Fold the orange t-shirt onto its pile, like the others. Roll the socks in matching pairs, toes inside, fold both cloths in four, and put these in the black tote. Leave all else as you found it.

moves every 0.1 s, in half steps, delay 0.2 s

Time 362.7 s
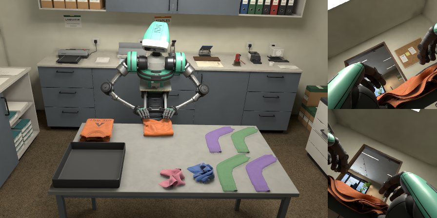C526 R474743708536542417509409458037t515522624i521574625m504575625r488573622l472575609e385720798 L507744709473542414504590543037t515478624i521427625m504425625r488428622l473426609e588721806

R500500496525496503500t500502500i500497500m500496500l500497500 L500498496525504499500t500497500i500504500m500504500
R500500496524496504500i500497500m500496500 L500500496525504499500m500504500
R501502494523496503500t499497501i500498500m500496500r500498500l500498500 L500502496523504500500t500499500i500501500m500501500r500503500l500504500
R500502496518496503500t500503500m499500500r500497500l500497500 L501502497519504500500t500490498i500505499m500501499r500503500
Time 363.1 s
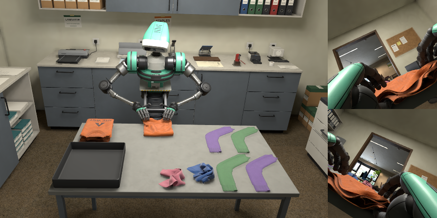C526 R474744707538556426512418445029t516527623i521570625m504572625r488570622l472572609e382717798 L507745708470556422506582557028t516472623i521431625m504429625r488430622l473428609e591718806

R499502498513498502500t501513498i500494499m500498500r500497500l500497500 L500502500513504499500t500501500i500499500m499500500r500502500l500502500
Rt500500501i500501500m500500501 Lt500497500i500502500m500502500r500503500l500503500
R501498502503500501500t500503500i500498500m500497500r500496500l500496500 Lt499506502i500498501m500500501r500499500l500498500
Rt500505499i500496500m500495499r500495500l501495500 L500500500t500500501r500501500l500501500
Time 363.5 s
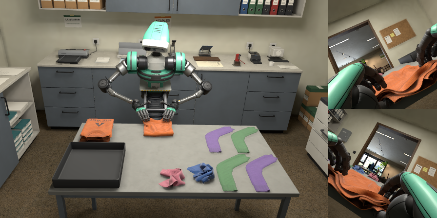C526 R474745707539565434515425435021t516532623i521566625m504570625r488567622l472569609e381714796 L507745708469565431508574566024t516470623i521432625m504430625r488433622l473431609e592715804

R500500500t500505499i500496500m500496499 Lt500495499i500503500m500501500r500502500l500502500
Rt500501500r500497500l500497500 Lt500503500i501500500r500498500l500498500
Rm500499500r500497500l500497500 Li500499500
R499500498t500497500 Li500498500
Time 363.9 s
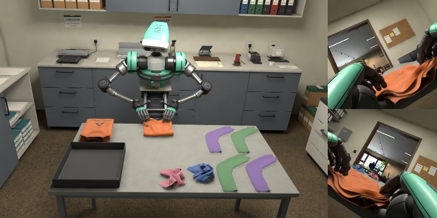C526 R474745707538565434515426435015t516534623i521563625m504566625r488562622l473564609e380714796 L507746708469565431508574566022t515469624i521434625m504431625r488434622l472432609e593715804

Rt500498500
Rt500498500
Rt500498501
hold
Ri500501501m500500501
Lt500499500r500501500
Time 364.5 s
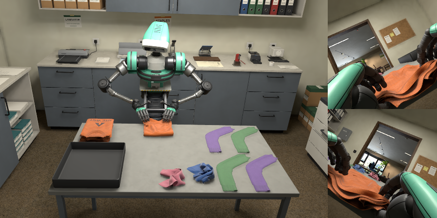C526 R474745707538565434515426435020t515530624i521564626m504565625r488560622l473562609e380714796 L507746708469565431508574566029t515475624i521432625m504431625r488431622l472429609e593715804

R501502502 L500500500m500499500r500504500l500504500
R499504503i500499500m500499500r500503500l500503500 L501504502t501492498i500504499m500501499r500505500l500505500
R499504503t500503499i500497499r499500500l500501500 L500506504t500497500i500502500m500502500r500503500l500502500
R499504503t500508498i500494498m500497499r500498500l500498500 L500504504t500497500i500504500m500504500r500504500l500504500
R500504504497500499500t501517495i500491497m500495498 L500504504t499499501m500509501r500505500l500506500
R499504506t503525490i499487495m500493497 L500504504498500501500t500497500i500504500m500504500r500505500
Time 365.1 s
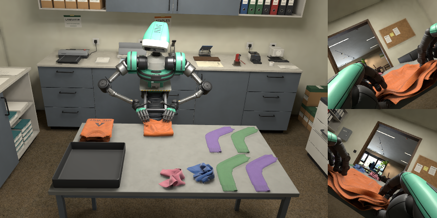C526 R474746707538565434515426435017t515531624i521562625m504564625r487561622l473563609e380714796 L507746708469565431508574566022t516470624i521434625m504432625r488435622l472433609e592715805

R499502506497500499500t503523490i499487496m500494498r500499500l500499500 L500502504497500502500t500497500i500504500m500505500r500506500l500506500
R499502506494500499500m500494498r500499500l500499500 L499500503494500501500t500496500i500504500m500505500
Rt502520491i500486495 L499502503i500504500
Rt502522490i500484494m501493498r500497500l500498500 Lt500496500i500504500m500504500
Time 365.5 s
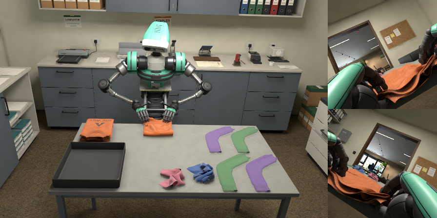C526 R474746708539563433514424437004t516541622i520560625m504560624r488558622l472560609e381715797 L507747709468564430508576565014t515468624i521439625m504439625r488442622l472440609e592716806

Rl500498500 Li500502500m500501500
Rl500498500 Lt501488496i500506498m500504498r500504499l500504500
Rt502523489i498483494m500492497r500498500l500498500 L500498500t502477491i499512496m500508497r500505499l500505500
Lt503471487i499515494m500510496
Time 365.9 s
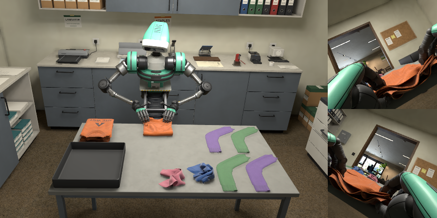C526 R474747708539562432514423438004t517541622i522560625m505560625r487556622l472558609e381715798 L507747709468563429508576564007t515465624i521442625m504443626r488444622l472442609e592717806

R500500500 L500498500
Rl500499500 Lt504473487i499515493
Ri499482493m500492497 Lt504473487i499516493m501511495r500503500l500501500
R500500500
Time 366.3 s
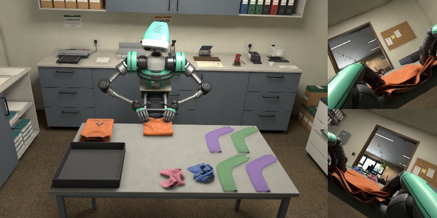C526 R474746708539562432514423438004t516541622i520560625m504559624r487555622l472556609e381715798 L507747709468563429508576564002t515460623i520443625m503443626r488447622l472446609e592717806

Rt503524489r500499500
hold
hold
Rl500499500
Rt503524488i501481493m501492497r500499499
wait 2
Rt502525488m500491497r500499500
hold
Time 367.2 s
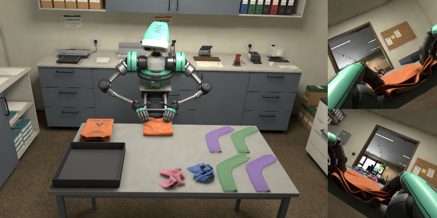C526 R474746708539562432514423438003t517541623i522559626m504559625r487553621l472555609e381715798 L507747709468563429508576564002t514460623i519443625m504443626r487447623l472447609e592717806

Rl500499500
R502500499t502526488i498481493r500499500
R501490497503500501500 L501492497
R501480494m501491496r500499500 L501480494503500501500
R502468492504500502500i498480492m501490496r500498500 L502466492506500499500
R500458488506500501500t502526487l500499500e491472482 L500456488506500499500
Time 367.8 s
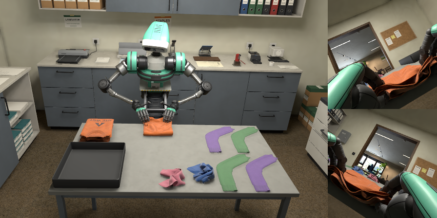C526 R474745708539563433514424437003t517541623i522559626m504559626r487553622l472554609e380715798 L507746709468563429508576564002t514460623i519443625m504443626r487448622l472447609e592716806

R499452487507500500500 L500452488506500499500
R500452488508500502500t502527487 L500454488507500500500e509470480
R502454487507500503500 L501454486507500500500e508468479
R501454486507500503500 L501452486509500499500
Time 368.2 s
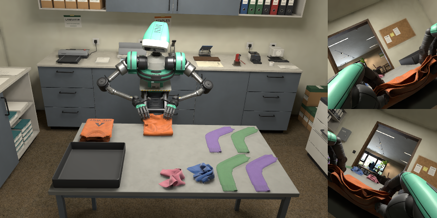C526 R474735705538567436515427433003t517540623i523558626m505558626r487551622l472553609e379709794 L507736706469567433508572568002t514460623i519443625m504444626r487448622l472447609e595710802

R501454486508500502500 L501454486511500498500
R501452486511500503500 L501454486511500498500
R502454485511500503500 L499454487509500499500
R502454485508498502500 L501456486509500499500
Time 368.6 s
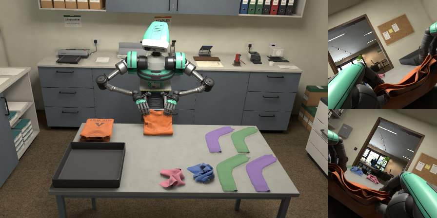C526 R474727703537571440516431429003t517540623i523558626m505558626r487551622l472553609e378704791 L507728703469571437509568573002t514460623i519443625m504444626r487448622l472447609e595705799

R503464489507498500500 L502464487508500498500
R499474491506500501500 L502474492506500499500
R500486496 L501486497t504473487
hold
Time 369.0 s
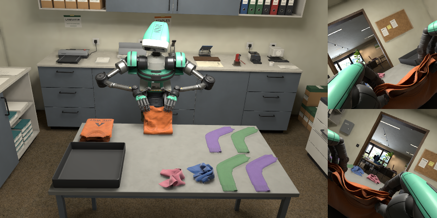C526 R475719700537575445517436425003t517540623i523558626m505558626r487551622l472553609e378698787 L507720701470576442509563577002t514460623i519443625m504444626r487448622l472447609e596700795

hold
hold
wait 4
R500486493503500501500 L500486493502500499500
R502470485507500500500 L500470484506500499500
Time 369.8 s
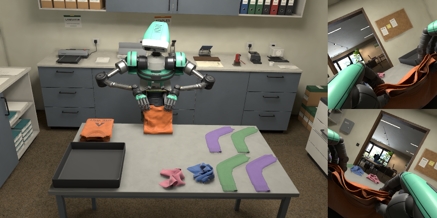C526 R475718700536575445518437425003t517540623i523558626m505558626r487551622l472553609e378697786 L507719700470576442509563577002t514460623i519443625m504444626r487448622l472447609e596698794

R501456478511500503500 L500456477509500499500e497462476
R500448477512500504500 L500448477512500500500
R501440478511500503500e509456476 L502440480513500499500
R501438483511500503500e510456478 L502440485512500497500
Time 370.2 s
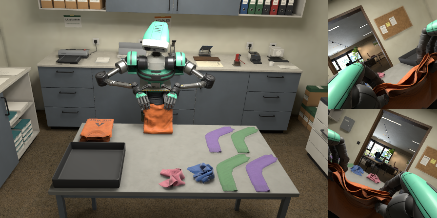C526 R475712696535579449518441421003t517540623i523558626m505558626r487551622l472553609e379691782 L507712697471579446509559580002t514460623i519443625m504444626r487448622l472447609e595692790

R501438490512500504500e509456480 L503440489512500497500
R501440494514500503500e508458483 L500440496513500499500
R500438500514500503500 L500436500513500499500
R499434506514500503500 L500434504512500497500
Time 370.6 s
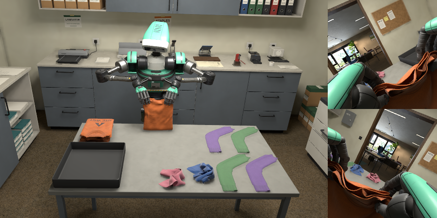C526 R475700693533583456519448417003t517540623i523558626m505558626r487551622l472553609e381684778 L508701694472584453510551585002t514460623i519443625m504444626r487449622l472447609e594685786

R499434510513500502500 L498434508512500497500
R500438512511500503500 L498438513513500499500
R499448514512500504500 L499448514513500499500
R499458522511500503500 L498458520511500498500
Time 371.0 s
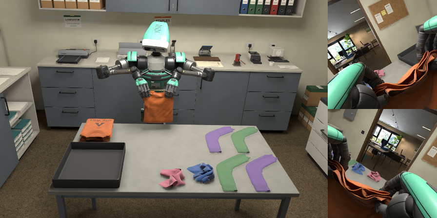C526 R475687694532588464520457412003t517540623i523558626m505558626r487551622l472553609e383676776 L508688695473588461511543590002t514460623i519443625m504444626r487449622l472447609e592677783

R498466532509500504500 L498466532509500499500
R497470542508500502500 L497472542509500499500
R496474551508500502500e489478509 L496474551508500498500e508478509
R497480556508500502500e487480513 L497478556508500498500l500501500e512478512
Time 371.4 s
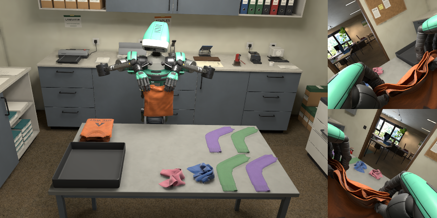C526 R475678699530591471521464409003t517540624i523558626m505558626r487551622l472553609e384671774 L507679700473591469511535593002t514460623i519443625m504444626r487449622l472447609e591672782

R496484559508500502500e487484513 L498482558509500499500
R497486556508500502500 L498486558509500499500
R498492555508500502500 L497492556506502499500
R497494553 L497496553506500499500
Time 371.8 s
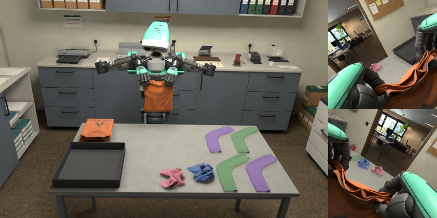C526 R474673713529593477521470407003t517540624i523558626m505557626r487551622l472553609e381667778 L507674713474593475511529595002t514460623i519443625m504444626r487449622l472448609e593668785

R497494553506500501500 L496496551506500499500
R496496554507498503500 L495496553506500499500
R496496554507498503500 L497496553506500499500
R497498553506500501500t502529486 L498496555507500500500e507488512
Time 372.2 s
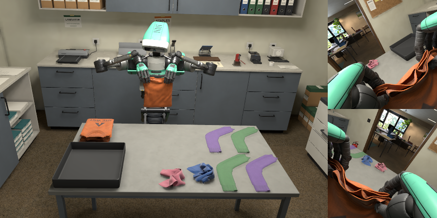C526 R473672724528594481521475406003t517540624i523558626m505557626r487551622l472553609e378666780 L506673724475594479511525596002t514460623i519443625m504444626r487449622l472448609e595667787

R497498553506500501500 L496498554e507488512
R496496554506500501500i497481492r500499500 L496498554504502500500e507488512
R497498556506500501500l501499500 L497498556506502499500
R497498553506500501500 L497498553506500499500
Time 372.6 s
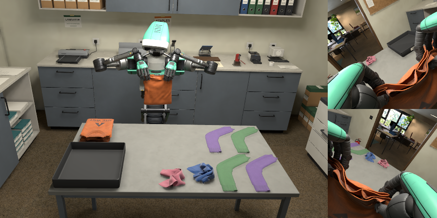C526 R473672736527595484522478405003t517540624i523558626m505557626r487551622l472553609e376664783 L505672736475595482511521597002t514460623i519443625m504444626r487449622l472448609e597665789

R498498543506498501500m500491496 L498498543506500499500
R499498529 L499498529
R499500514503500501500 L499498514
Rm500491496
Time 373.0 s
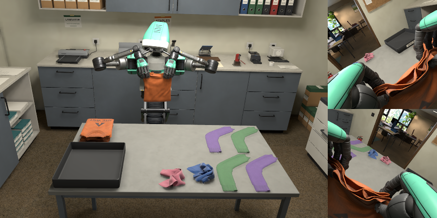C526 R472672745526596487522481404003t516540624i521558626m505557625r487550622l473552609e375663784 L505672746475596485512518598002t514460623i519443625m504444626r487449622l472448609e598663791

hold
hold
hold
hold
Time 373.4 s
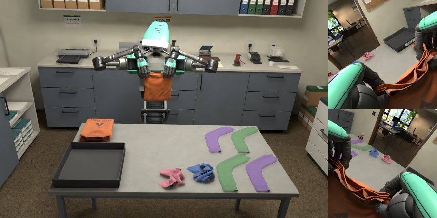C526 R472672747526596488522482404003t516540624i521558626m504557625r487550622l473552609e375663784 L505672748475596486512517598002t514460623i519443625m504444626r487449622l472448609e598663791

R501498502
R501496502 L498498501
hold
hold
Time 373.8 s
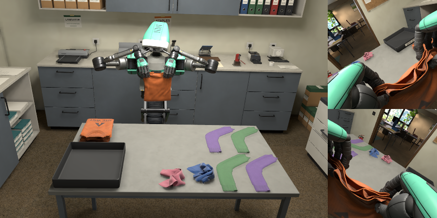C526 R472672747526596488522482404003t516540624i521558626m504557625r487550622l473552609e375663784 L505672748475596486512517598002t514460623i519443625m504444626r487449622l472448609e598663791

L501500502
hold
hold
hold
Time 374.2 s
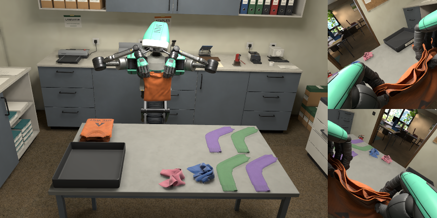C526 R472671747526596488522482404003t516540624i521558626m504557625r487550622l473552609e375663784 L505672748475596486512517598002t514460623i519443625m504444626r487449622l472448609e598663791

hold
hold
hold
hold
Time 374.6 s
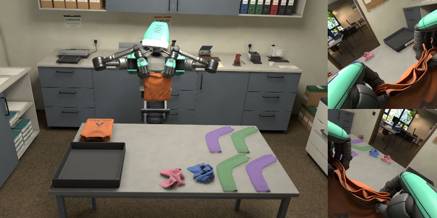C526 R472671747526596488522482404003t516540624i521558626m504557625r487550622l473552609e375663784 L505672748475596486512517598002t514460623i519443625m504444626r487449622l472448609e598663791

hold
hold
B500499500
B502494500
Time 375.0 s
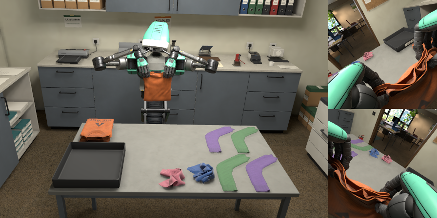C526 R472671747526596488522482404003t516540624i521558626m504557625r487550622l473552609e375663784 L505672748475596486512517598002t514460623i519443625m504444626r487449622l472448609e598663791

B506486500
B510477499
B514469499
B517461499
